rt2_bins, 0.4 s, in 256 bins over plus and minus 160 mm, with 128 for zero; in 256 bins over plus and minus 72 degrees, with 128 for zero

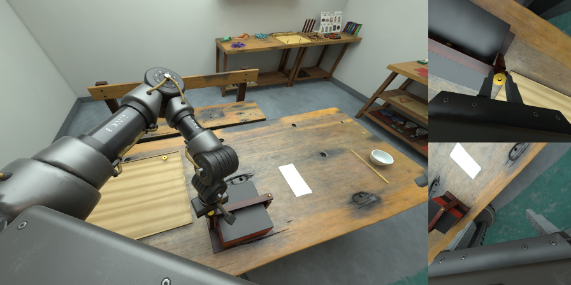R 433 -462 1209, 0 0 -100, 0 -100 0, 110. L 310 87 955, 0 0 -100, -70 71 0, 25. Base. Head 16 48. Camera 126 21 1544, 64 18 -74, 27 -96 0

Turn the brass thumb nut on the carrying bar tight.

0 128 128 128 128 128 128 0 128 128 128 128 128 47 255 128 128 128 128 128
